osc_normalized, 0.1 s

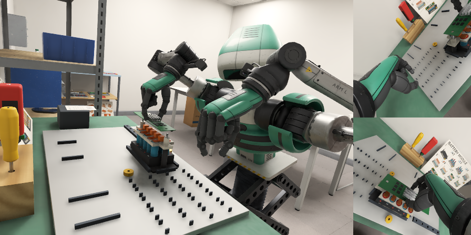R 514 -3 148, 1 0 -100, 100 4 1, 18, tips 15 25 124, 15 71 125, 7 45 63, -10 43 56, -22 42 51. L 510 271 149, 1 1 -100, -94 34 0, 13, tips 15 -27 124, 15 -67 125, 6 -44 74, -10 -41 66, -22 -39 59. Base. Camera 821 587 313, -54 -81 -24, -84 52 13

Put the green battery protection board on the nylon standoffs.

[-0.005, 0.002, -0.013, 0.000, 0.000, 0.000, 0.95, 0.000, 0.000, 0.000, 0.000, 0.000, 0.000, 0.000, 0.000, 0.000, 0.000, 0.000, 0.000, 0.000, 0.000, 0.000, 0.000, 0.000, 0.000, 0.000, 0.000, 0.000, 0.74, 0.000, 0.000, 0.000, 0.000, 0.000, 0.000, 0.000, 0.000, 0.000, 0.000, 0.000, 0.000, 0.000, 0.000, 0.000, 0.000, 0.000, 0.000]
